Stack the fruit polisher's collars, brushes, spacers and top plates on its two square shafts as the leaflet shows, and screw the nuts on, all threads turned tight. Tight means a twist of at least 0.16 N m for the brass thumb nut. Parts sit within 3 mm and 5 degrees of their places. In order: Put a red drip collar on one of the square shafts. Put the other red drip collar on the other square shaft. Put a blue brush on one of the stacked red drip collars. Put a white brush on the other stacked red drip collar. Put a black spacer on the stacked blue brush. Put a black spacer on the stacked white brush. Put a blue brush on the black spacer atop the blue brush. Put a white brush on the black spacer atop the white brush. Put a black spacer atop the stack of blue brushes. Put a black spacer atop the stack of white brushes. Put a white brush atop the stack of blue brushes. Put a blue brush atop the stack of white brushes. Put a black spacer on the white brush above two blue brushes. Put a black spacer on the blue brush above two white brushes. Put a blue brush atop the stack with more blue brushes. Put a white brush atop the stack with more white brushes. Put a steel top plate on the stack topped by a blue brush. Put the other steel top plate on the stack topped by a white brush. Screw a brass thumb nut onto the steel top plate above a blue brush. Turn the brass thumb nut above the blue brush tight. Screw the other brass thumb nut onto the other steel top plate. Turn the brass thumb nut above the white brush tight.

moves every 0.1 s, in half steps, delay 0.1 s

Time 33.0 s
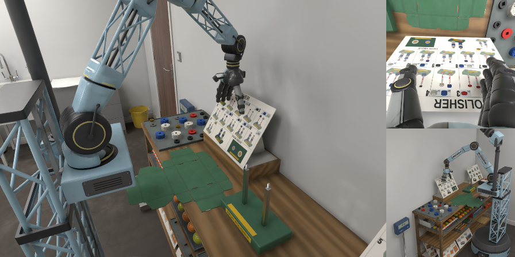C527 R547609533500600501464500593153t500408676i530590678m500590678r470590678e477479464

hold
B499500502
B498500508
B495500516
B492500525
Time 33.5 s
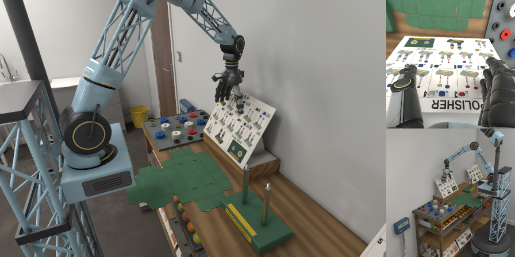C527 R545609535500600501462499593153t500408676i530590678m500590678r470590678e476479464

R497498502 B490500532
B488500540
R498500501 B486499547
B483499554
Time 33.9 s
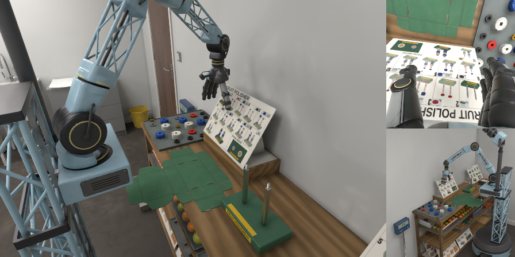C527 R528609547500600501453499588153t500408676i530590678m500590678r470590678e468479469

B481499559
B480499564
R500500500 B479499570
R498500501 B477498574
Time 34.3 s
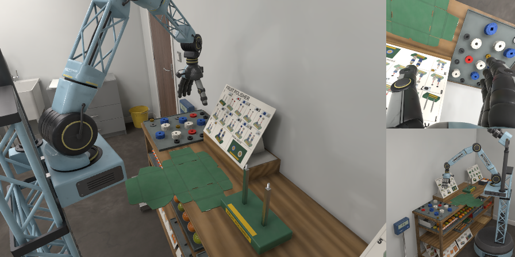C527 R495608564500600501438499578153t500408676i530590678m500590678r470590678e451479476

B476498576
B475498577
B475498578
B475498580
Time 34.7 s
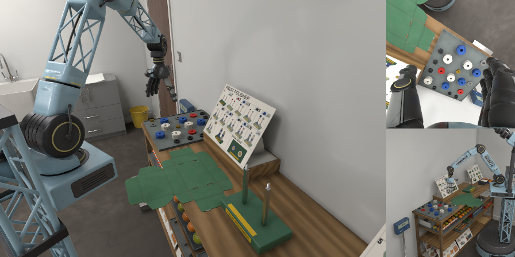C527 R450609577500600500422500562153t500408676i530590678m500590678r470590678e428479481

B475498579
B476498578
B476498576
B477498573
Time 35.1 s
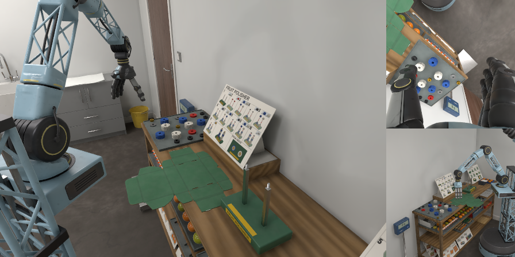C527 R403608579500600500409500542153t500408676i530590678m500590678r470590678e403479480

B478498568
B480498564
B482499559
B483499553
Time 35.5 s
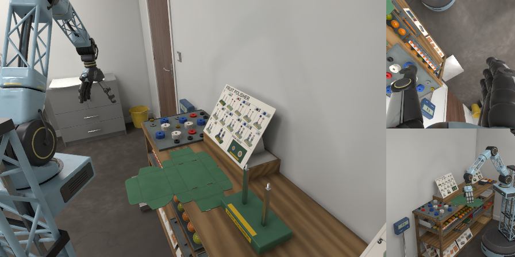C527 R362608571500600500403500523153t500408676i530590678m500590678r470590678e382479475

R503500501 B485499547
B488499541
R503500501 B490499533
B492499526
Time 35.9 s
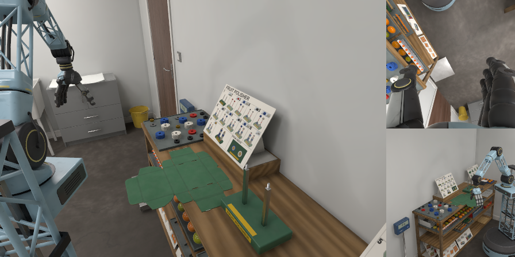C527 R335609561500600500400500509153t500408676i530590678m500590678r470590678e366479467

R503500501 B495499517
R504500502 B498499509
B502499505
R503500501 B511499507
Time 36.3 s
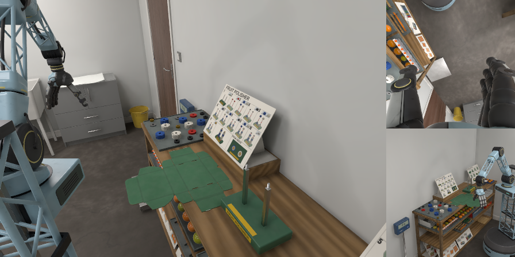C527 R330609559500600500400500506153t500408676i530590678m500590678r470590678e364479466

B523500513
B534500521
R497502502 B544501527
R497500499 B552501532
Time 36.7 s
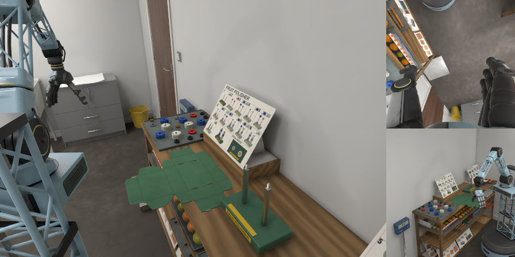C527 R325609568499600501400499503153t500408676i530590678m500590678r470590678e362479474

B559502535
B564502537
B568503538
B569503538
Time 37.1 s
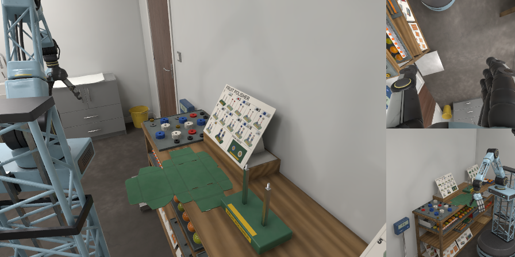C527 R308609588499600500400500493153t500408676i530590678m500590678r470590678e354479497

B568503536
B564503534
B559502531
B552502526
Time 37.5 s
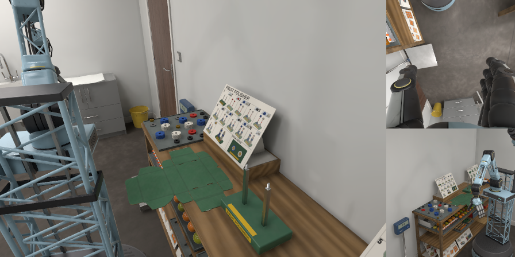C527 R286609608499600500402500483153t500408676i530590678m500590678r470590678e342479522

B544502522
B533501517
R502498499 B522501509
B511501504
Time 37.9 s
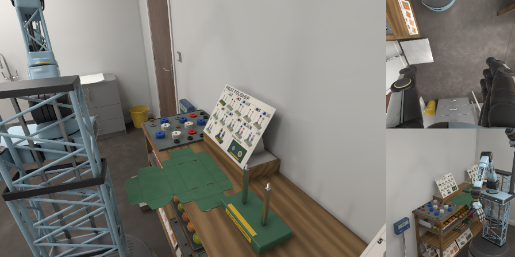C527 R273609619500600500403500477153t500408676i530590678m500590678r470590678e333479539

B503501497
B501501490
B502501482
B503501474
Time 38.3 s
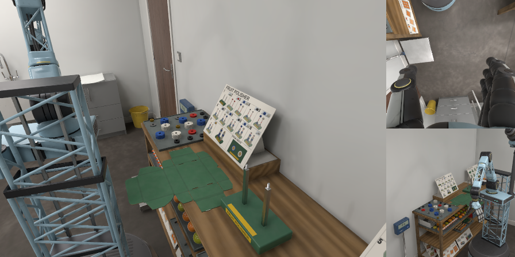C527 R275608622500600500402500478153t500408676i530590678m500590678r470590678e333479542

R504500502 B504501467
B505500460
R503500501 B506500453
B507500447
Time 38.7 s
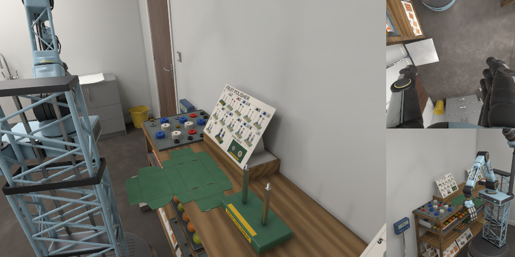C527 R295608634500600500401500490153t500408676i530590678m500590678r470590678e343479548

B508500441
B509500435
R503500501 B510500431
B510500427
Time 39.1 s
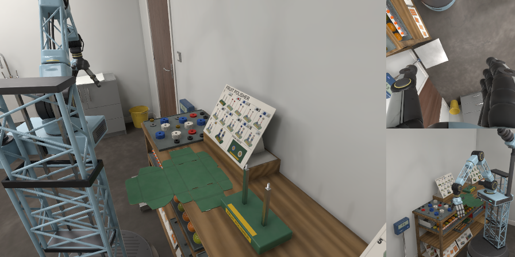C527 R328609648500600500400500508153t500408676i530590678m500590678r470590678e359479554

B510500423
R502498499 B511500420
B512500419
B512500418
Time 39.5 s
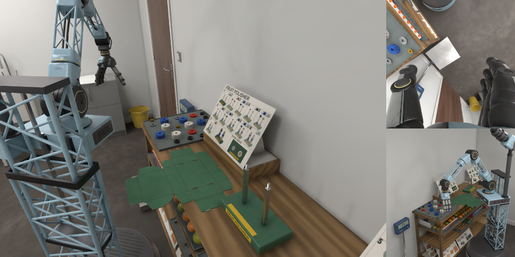C527 R365608656500600500404500528153t500408676i530590678m500590678r470590678e374479558

B511500417
B511500417
B511500419
B511500421
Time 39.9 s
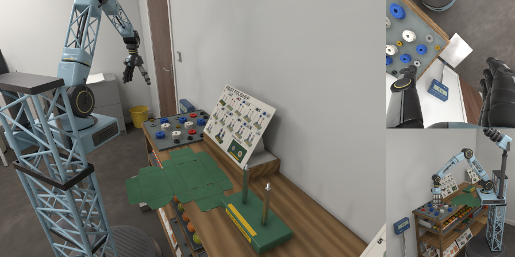C527 R410608656500600500413500550153t500408676i530590678m500590678r470590678e396479558

B511500424
B510500428
B509500432
B509500438
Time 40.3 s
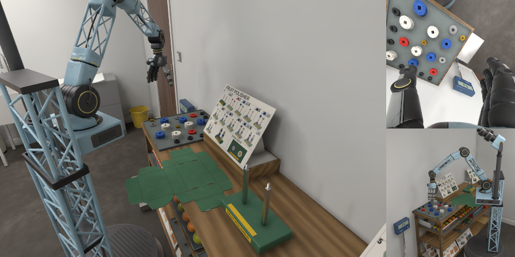C527 R450609647500600501426499567153t500408676i530590678m500590678r470590678e415479554

B509500444
R498500501 B507500450
B506500457
R497498499 B505500465
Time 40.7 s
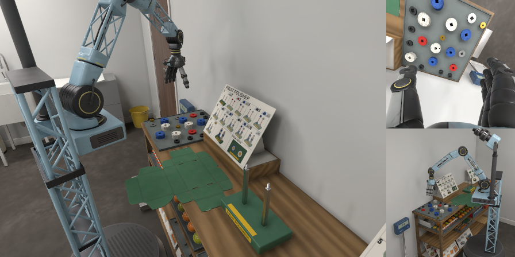C527 R479609633500600501438499579153t500408676i530590678m500590678r470590678e432479547

B504500473
R498500501 B503500481
B502500490
R497500502
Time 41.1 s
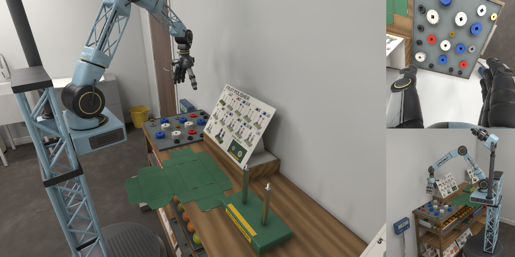C527 R489608627500600501443499582153t500408676i530590678m500590678r470590678e437479544

hold
hold
hold
R503498508500498500500t500501500i500499500m500499500r500499500 B500500500
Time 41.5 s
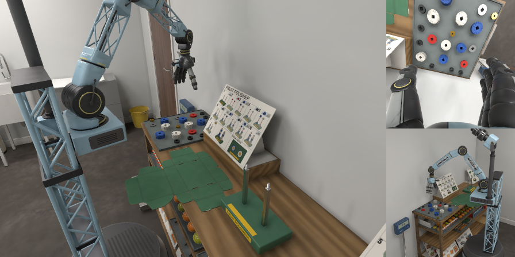C527 R489609628500600501443500582153t500408676i530590678m500590678r470590678e437479544

R504502521500494500500t500504500i500496500m500496500r500496500
R507528541500490500500t500507500i500492500m500492500r500492500
R511558555500486500500t500510500i500491500m500491500r500491500
R514578562500484500500t500510500i500490500m500490500r500490500
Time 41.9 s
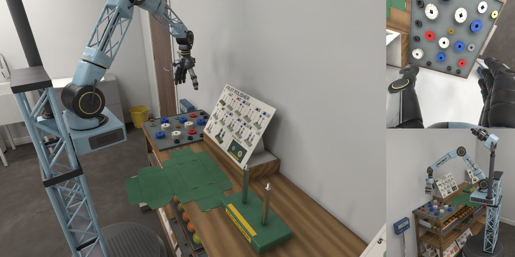C527 R490612634500600500439500579147t500413676i530584679m500584679r470584679e439482547

R515584564500482500500t500509499i500490499m500490499r500490499
R511586562500480500500t500507499i500490499m500490499r500490499
R510590560502480499500t500506500i500490500m500490500r500490500
R512590559502482499500t500506500i500490500m500490500r500490500
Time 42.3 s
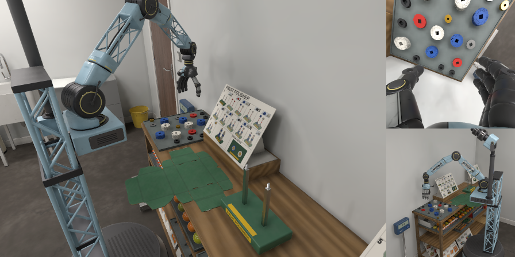C527 R493630647499600499429500570124t500424676i530570678m500570678r470570678e448496560

R511592555502482499500t500507500i500489500m500489500r500489500
R511594550502482499500t500508500i500488500m500488500r500488500
R509594547502482499500t500509499i500488500m500488500r500488500
R507588536503482498500t500509499i500489500m500488500r500488500
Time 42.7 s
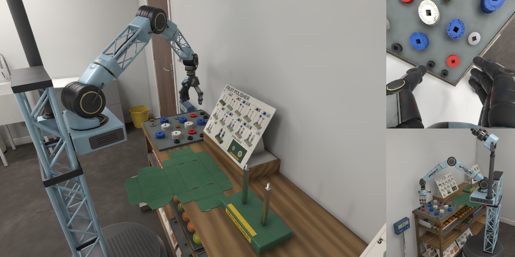C527 R495650658499600499420500560103t500431676i530557678m500557678r470557678e454513572

R505578526503486498500t500510500i500489500m500489500r500489500
R503556512502492499500t500510500i500495500m500495500r500495500
R500534504t500511500i500495500m500495500r500495500
R500514500t500510500i500495500m500496500r500496500
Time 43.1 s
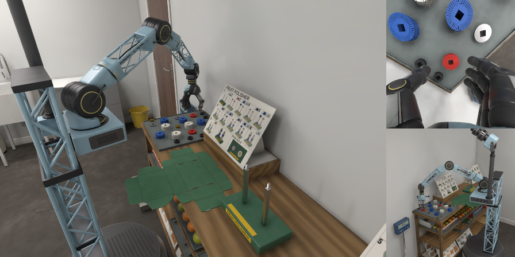C527 R496664663500600499415500553081t500442676i530547678m500546678r470546678e458526578

Rt500510500m500496500r500496500
Rt500502500i500499500m500498500r500498500
R500500500t500511499i500493499m500493499r500493499
Rt500502500i500499500m500499500r500499500
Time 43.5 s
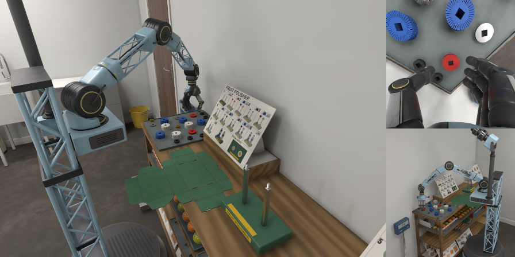C527 R496665663500600500415500553069t500451676i530543678m500543678r470543678e458527579

R500506500
R499518498t500501500
R498532497
R498542497500502500500i500501500
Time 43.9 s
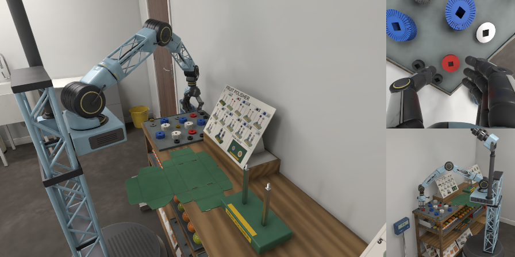C527 R496669663500600500415500553064t500455676i530541678m500541678r470541678e459529580

R498544497
R499532498
R499518498
hold
